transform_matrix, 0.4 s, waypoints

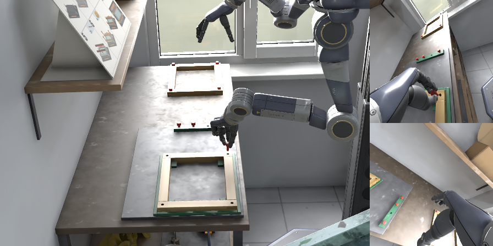R 432 -231 339, 0 0 -100, 100 0 0, 96, tips 15 -12 123, 21 106 124, 4 106 125, -13 107 122, -28 104 102. L 373 76 85, 0 0 -100, -55 83 0, 7, tips 15 -33 124, 24 -54 127, 6 -57 125, -10 -43 56, -22 -42 51. Base. Camera 285 1625 1049, 13 -86 -50, -99 -12 -5
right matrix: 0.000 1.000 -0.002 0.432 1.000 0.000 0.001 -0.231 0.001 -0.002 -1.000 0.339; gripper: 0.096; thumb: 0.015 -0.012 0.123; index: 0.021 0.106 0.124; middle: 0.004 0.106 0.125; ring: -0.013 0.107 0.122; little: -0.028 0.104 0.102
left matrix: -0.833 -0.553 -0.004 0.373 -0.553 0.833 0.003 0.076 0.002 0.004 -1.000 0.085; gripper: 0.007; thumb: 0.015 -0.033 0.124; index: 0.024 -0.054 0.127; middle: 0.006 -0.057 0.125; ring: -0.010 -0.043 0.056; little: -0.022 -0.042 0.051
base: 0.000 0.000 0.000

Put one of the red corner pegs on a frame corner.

right matrix: 0.000 1.000 -0.001 0.432 1.000 0.000 0.001 -0.231 0.001 -0.001 -1.000 0.338
left matrix: -0.833 -0.553 -0.004 0.372 -0.553 0.833 0.003 0.075 0.002 0.005 -1.000 0.072; gripper: 0.000; thumb: 0.018 -0.047 0.120; index: 0.022 -0.045 0.123; middle: 0.006 -0.051 0.123; little: -0.021 -0.041 0.051
